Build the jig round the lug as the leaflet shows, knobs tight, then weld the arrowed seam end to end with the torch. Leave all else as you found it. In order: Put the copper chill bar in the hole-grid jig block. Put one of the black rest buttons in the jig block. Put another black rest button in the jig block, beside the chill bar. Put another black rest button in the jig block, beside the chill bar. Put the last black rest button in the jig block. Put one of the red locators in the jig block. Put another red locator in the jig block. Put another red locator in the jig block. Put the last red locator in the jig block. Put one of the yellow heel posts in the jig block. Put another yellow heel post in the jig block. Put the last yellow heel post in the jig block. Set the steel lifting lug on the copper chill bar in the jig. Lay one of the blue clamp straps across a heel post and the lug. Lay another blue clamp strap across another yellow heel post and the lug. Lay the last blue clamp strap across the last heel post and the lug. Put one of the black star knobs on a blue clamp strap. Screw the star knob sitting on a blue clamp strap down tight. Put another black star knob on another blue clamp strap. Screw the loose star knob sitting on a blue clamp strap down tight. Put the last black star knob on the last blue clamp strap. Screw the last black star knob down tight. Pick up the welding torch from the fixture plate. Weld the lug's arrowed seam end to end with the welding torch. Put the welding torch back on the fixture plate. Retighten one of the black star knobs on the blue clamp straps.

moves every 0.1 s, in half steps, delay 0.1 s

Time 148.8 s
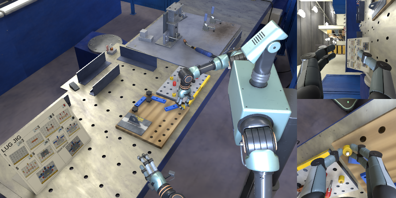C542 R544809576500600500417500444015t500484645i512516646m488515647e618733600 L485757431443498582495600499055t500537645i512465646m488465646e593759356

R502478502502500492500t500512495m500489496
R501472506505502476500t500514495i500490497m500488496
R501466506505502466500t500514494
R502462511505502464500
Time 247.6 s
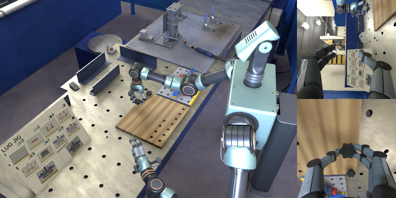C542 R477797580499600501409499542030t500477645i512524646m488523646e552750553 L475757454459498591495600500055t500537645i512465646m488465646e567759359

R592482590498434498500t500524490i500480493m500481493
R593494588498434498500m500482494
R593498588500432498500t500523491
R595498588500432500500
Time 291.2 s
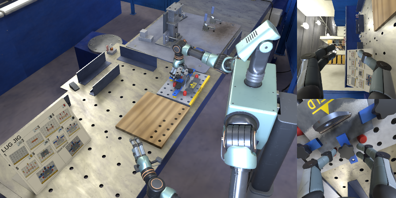C542 R540805644500600500432500426050t500466645i512533647m488533647e601746593 L475757454459498591495600499055t500537645i512465646m488465646e567759360

R502498498500396500500
R502498498500394500500
R502496498500394500500
R502496498500404500500
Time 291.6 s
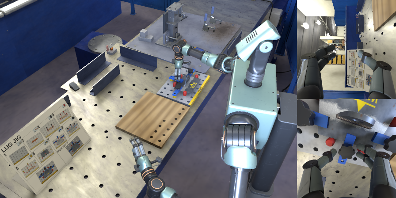C542 R540805644500600499501499400050t500466645i512533647m488533647e601746593 L475757454459498591495600499055t500537645i512465646m488465646e567759360

R502496498500436500500
hold
hold
hold
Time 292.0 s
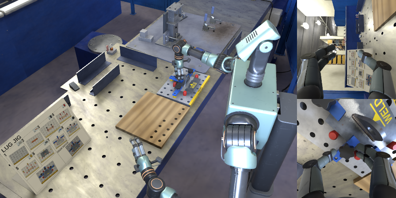C542 R540804644501600499529499404050t500466645i512533647m488533647e601746593 L475757454459498591495600499055t500537645i512465646m488465646e567759360

Rt500508500i500491500m500491500
Rt500512500i500488500m500488500
Rt500512500i500488500m500488500
Rt500504499i500496499m500497499
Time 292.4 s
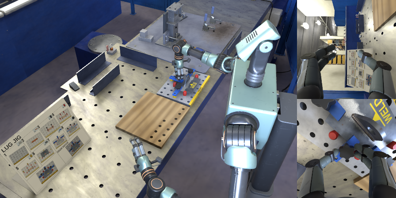C542 R540804644501600499529499404033t500475646i512525647m488525647e601746593 L475757454459498591495600499055t500537645i512465646m488465646e567759360

R502498498t500510496i500492497m500492497
Rt500520492i500484494m500485494
Rt500525489i500481493m500481493
Ri500481493
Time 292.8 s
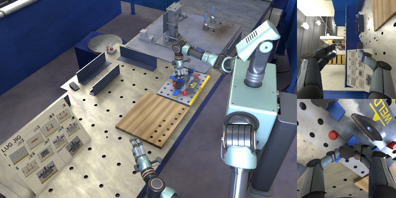C542 R540805644501600499529499404031t500476645i512524646m488524646e601746593 L475757454459498591495600499055t500537645i512465646m488465646e567759360

R502496498502524500500t500525490i500479493m500479493
R502496498502568500500
R502496498500602500500
R502496498500614502500
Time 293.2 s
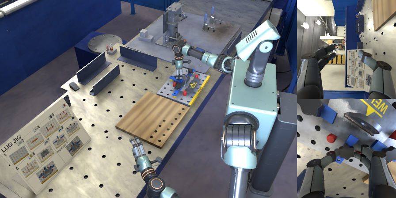C542 R540805644501600500488500401030t500476645i512524646m488524646e601746593 L475757454459498591495600500055t500537645i512465646m488465646e567759360

R502496498500616500500
R502496498500618500500
R500496498500618500500
R500496498502616500500
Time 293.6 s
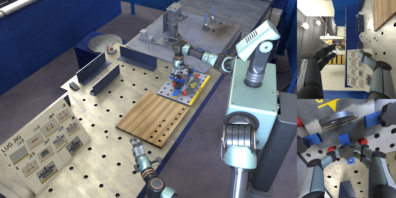C542 R540805644500600499418500443030t500476645i512523646m488524646e601746593 L475757454459498591495600499055t500537645i512465646m488465646e567759360

R502496498500616500500
R502496498500618500500
R502496498500608500500
R502496498500592500500
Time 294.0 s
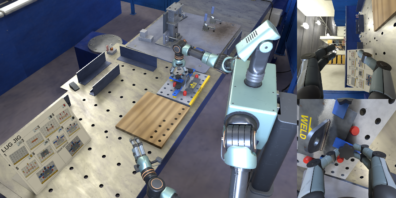C542 R540805644500600500402500521030t500476645i512523646m488523646e601746593 L475757454459498591495600499055t500537645i512465646m488465646e567759360

R502496498500582500500
R502496498500578500500
R502496498500578500500
R502498498500578500500
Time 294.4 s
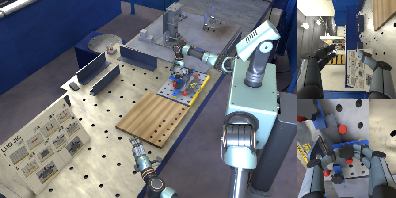C542 R540805644500600500429500571030t500476645i512523646m488524646e601746593 L475757454459498591495600499055t500537645i512465646m488465646e567759360

R502498498500578500500
R502496498500576500500
R502498498500578500500
R500498498500580500500
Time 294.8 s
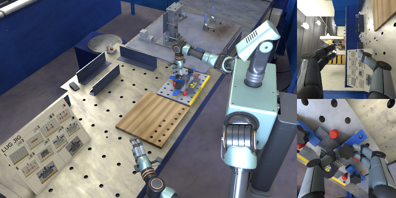C542 R540805644500600500477500597028t500476645i512522646m488520645e602746593 L475757454459498591495600499055t500537645i512465646m488465646e567759360

R498496500500580500500t500525489m500485495
R496496499500578500500
R496498501500568500500
R494498501502548500500
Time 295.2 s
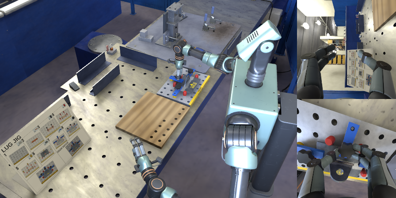C542 R541805643501600499529501596027t500477645i512522646m488518645e601746593 L475757454459498591495600500055t500537645i512465646m488465646e567759360

R495496503502536502500
R500500500500498500500
hold
Rm500489496
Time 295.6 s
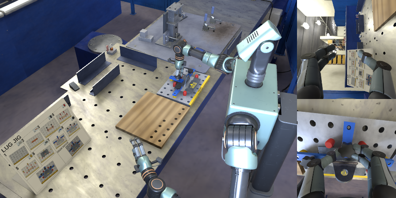C542 R541805643501600500533500594026t500477644i512523646m488518645e602746593 L475757454459498591495600500055t500537645i512465646m488465646e567759360

hold
hold
R502498500500500500500
hold
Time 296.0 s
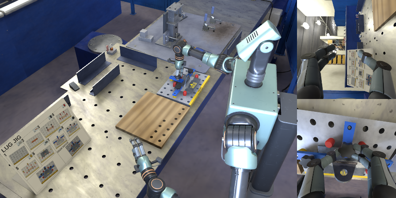C542 R541805643501600500533500594026t500477644i512523646m488518645e602746593 L475757454459498591495600500055t500537645i512465646m488465646e567759360

hold
Ri500479492
hold
R502498498500500500500
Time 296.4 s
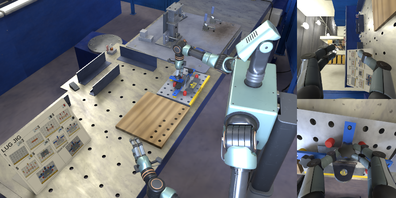C542 R541805643501600500533500594026t500477644i512523646m488518645e602746593 L475757454459498591495600500055t500537645i512465646m488465646e567759360

hold
hold
hold
R502498500t500515495i500487496m500493498
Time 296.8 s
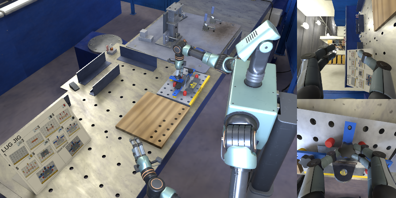C542 R541805643501600500533500594026t500477644i512523646m488518645e602746593 L475757454459498591495600500055t500537645i512465646m488465646e567759360

R502498500500504500500t500503500i500498500m500499500
R500498502t500499500i500501500m500501500
Rt500498500i500502500m500503500
R500498500500502502500t500497499i500504500m500504500
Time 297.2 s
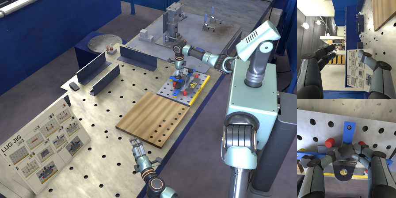C542 R541805643502600500534500594030t500474645i512525647m488519645e602746593 L475757454459498591495600500055t500537645i512465646m488465646e567759360

Rt500494500i500506500m500509500
Rt500488500i500510500m500514501
Rt500488501
R502498498t500494501m500509501
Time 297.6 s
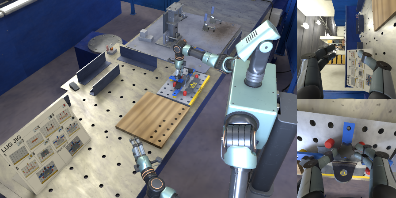C542 R541805643501600500535500594050t500464645i512533647m488531646e602746593 L475757454459498591495600499055t500537645i512465646m488465646e567759360

hold
hold
Rt500501500
R500496498
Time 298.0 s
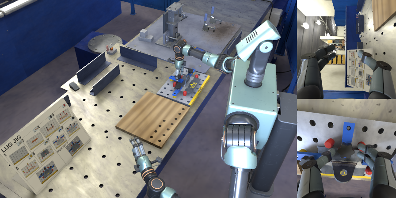C542 R541805643501600500535500594055t500463646i512535646m488535647e602746593 L475757454459498591495600499055t500537645i512465646m488465646e567759360

hold
R502490498
R502472498
R504448499500496500500
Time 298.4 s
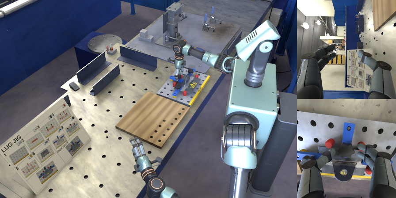C542 R541803643501600500535500594055t500463646i512535646m488535647e602745594 L475757454459498591495600499055t500537645i512465646m488465646e567759360

R508426500500486498500
R514414501502466498500
R522408504505436497500
R531420506505412493500
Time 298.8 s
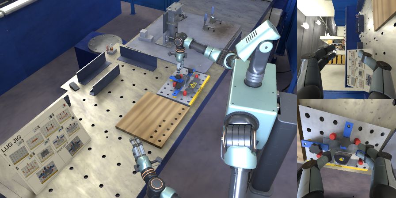C542 R543786644502600502510498600055t500463646i512535646m488535647e607738598 L475757454459498591495600500055t500537645i512465646m488465646e567759360

R535448509504402491500
R535472509502400488500
R533488509503400486500
R535496509503398486500
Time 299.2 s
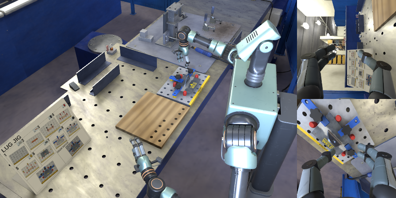C542 R550779646507599508442497581055t500463646i512535646m488535647e614732601 L475757454459498591495600499055t500537645i512465646m488465646e567759360

R533502507501400486500
R531504506501412486500
R524508505500434488500
R516508501500454492500
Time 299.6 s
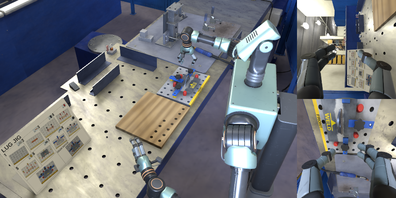C542 R556780648510599514405505532055t500463646i512535646m488535647e620726603 L475757454459498591495600500055t500537645i512465646m488465646e567759360

R508504500499478496500
hold
hold
hold
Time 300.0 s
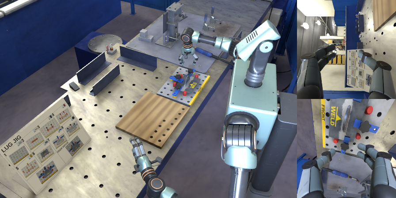C542 R556781648510599514403507522055t500463646i512535646m488535647e621726603 L475757454459498591495600499055t500537645i512465646m488465646e567759360

hold
hold
R505496497
hold
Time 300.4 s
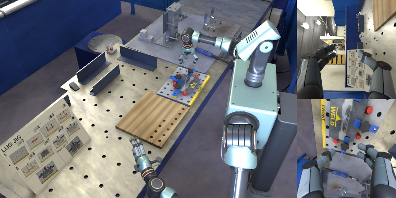C542 R557781648510599514403507522055t500463646i512535646m488535647e621725603 L475757454459498591495600499055t500537645i512465646m488465646e567759360

hold
hold
hold
hold
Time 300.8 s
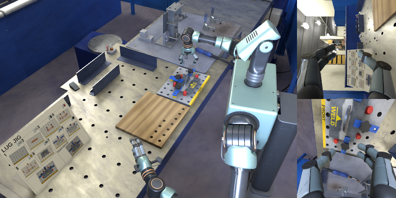C542 R557781648510599514403507522055t500463646i512535646m488535647e621725603 L475757454459498591495600499055t500537645i512465646m488465646e567759360

hold
B499498500
B498493499
B495484497
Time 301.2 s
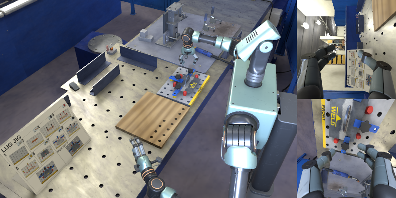C542 R557780649510598514403507522055t500463646i512535646m488535647e622725604 L475757454459498591495600500055t500537645i512465646m488465646e568759361

B492476495
B489467494
B487460493
B485452492
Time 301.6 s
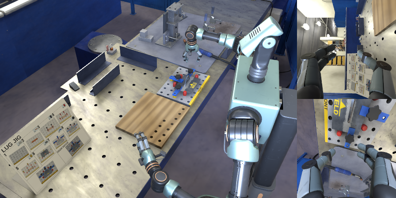C542 R568780660510598514403507524055t500463646i512535646m488535647e632725615 L483757468461498592495600500055t500537645i512465646m488465646e574759372

B483446490
B481442490
B479438489
B478434488
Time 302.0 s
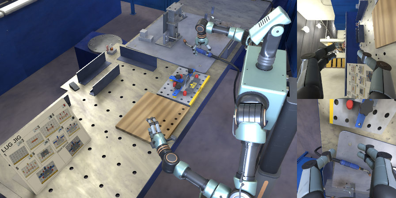C542 R588781682511598513404507527055t500463646i512535646m488535647e651725634 L497757492463498593495600500055t500537645i512465646m488465646e585759394

B478432487
B477431487
B477430487
B477431488
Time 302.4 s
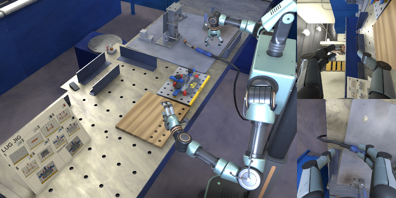C542 R614781708511599513405507530055t500463646i512535646m488535647e675725658 L516757522467498594495600500055t500537645i512465646m488465646e600759420

B479435488
B479437488
B480440489
B482446491
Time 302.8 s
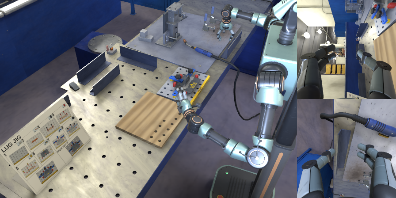C542 R639781731512599512406507534055t500463646i512535646m488535647e698725678 L534757548470498595495600500055t500537645i512465646m488465646e615759443

B485452491
R501496496 B487459492
B489465494
B491473496
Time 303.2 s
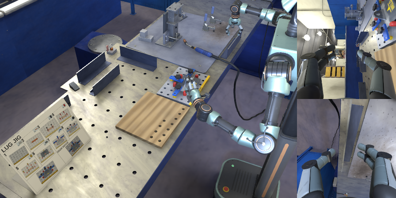C542 R656781746512599512407507536055t500463646i512535646m488535647e713725692 L547757565472498596495600500055t500537645i512465646m488465646e625759458

B494481497
B497490498
hold
hold
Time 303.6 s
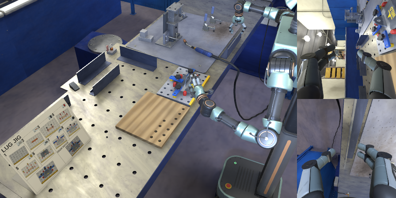C542 R661781750512599512407507536055t500463646i512535646m488535647e718725696 L551757570473498596495600500055t500537645i512465646m488465646e628759463

hold
hold
hold
hold
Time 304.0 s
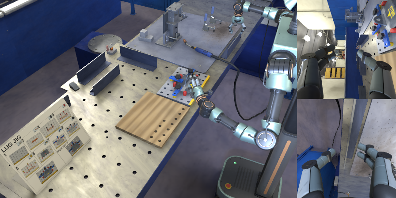C542 R660780750512598512407507536055t500463646i512535646m488535647e717725695 L550757569473498596495600500055t500537645i512465646m488465646e628759463

hold
hold
hold
hold
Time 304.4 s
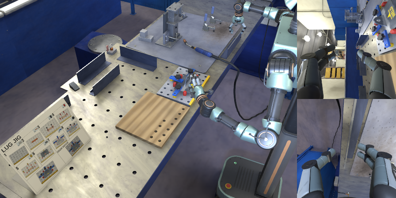C542 R660781750512599512407507536055t500463646i512535646m488535647e717725695 L551757570473498596495600500055t500537645i512465646m488465646e628759463

hold
hold
hold
hold
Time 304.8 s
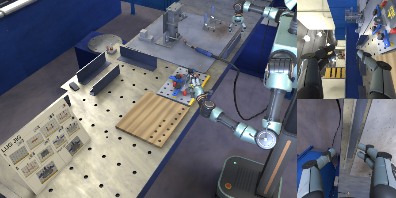C542 R660781750512599512407507536055t500463646i512535646m488535647e717725695 L551757570473498596495600500055t500537645i512465646m488465646e628759463

R484500491498486500500
R461504480494470499500
R435508469490452500500
R416510463488438500500
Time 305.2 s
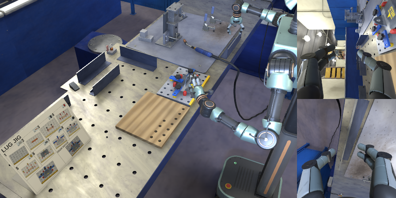C542 R653782747510599510402508517055t500463646i512535646m488535647e710733694 L551757570473498596495600500055t500537645i512465646m488465646e628759463

R400512458488428500500
R397512455488424500500
R399512455489424502500
R399514455491424504500
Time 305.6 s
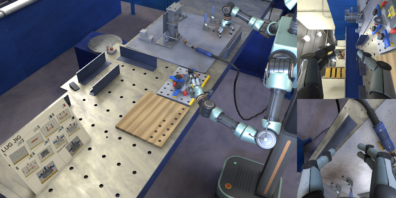C542 R631785738505600505407506463055t500463646i512535646m488535647e689746688 L551757570473498596495600500055t500537645i512465646m488465646e628759463

R403520456493428505500
R408528459493436505500
R418548463495450503500
R436564473498472502500
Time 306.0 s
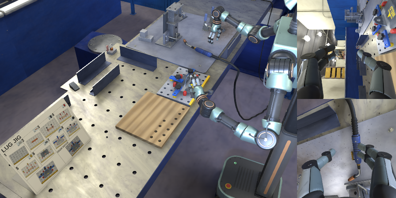C542 R611792730501600500433501426055t500463646i512535646m488535647e670750681 L551757569473498596495600500055t500537645i512465646m488465646e628759463

R457560479500488502500
R476544487
R493522495
R500506498
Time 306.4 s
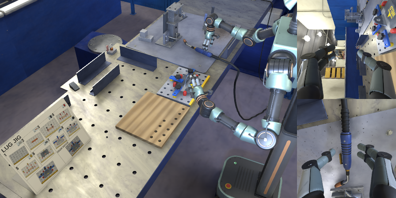C542 R604802728500600500437500422055t500463646i512535646m488535647e665751677 L551757569473498596495600500055t500537645i512465646m488465646e628759463

hold
hold
hold
hold
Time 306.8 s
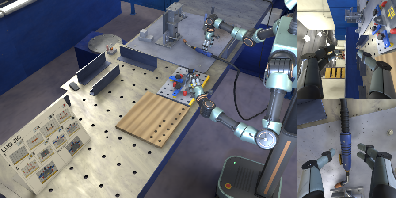C542 R604802728500600500437500422055t500463646i512535646m488535647e665751677 L551757569473498596495600500055t500537645i512465646m488465646e628759463

L501498496
R504500501 L501498496
hold
R502498500
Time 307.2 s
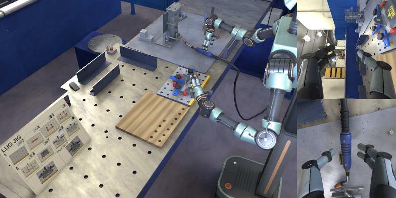C542 R604802728500600500437500422055t500463646i512535646m488535647e665751677 L550757569473498596495600500055t500537645i512465646m488465646e628758462

hold
hold
R502514498
R504530501500502500500
